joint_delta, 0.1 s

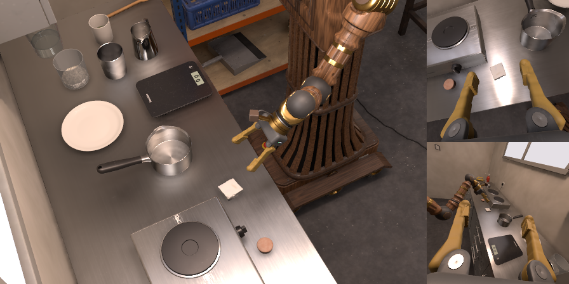R joints 157 57 28 144 108 -20 -4, 373 -73 374, 42 90 -7, 91 -42 7, 100. L joints 34 5 -146 109 16 101 -29, 549 429 150, 75 -6 -65, -3 -100 6, 81. Torso joints 480. Camera 899 1202 1444, -18 -54 -82, -90 42 -7

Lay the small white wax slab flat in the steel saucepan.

R499501501499498501502500 L545472482416349507499497
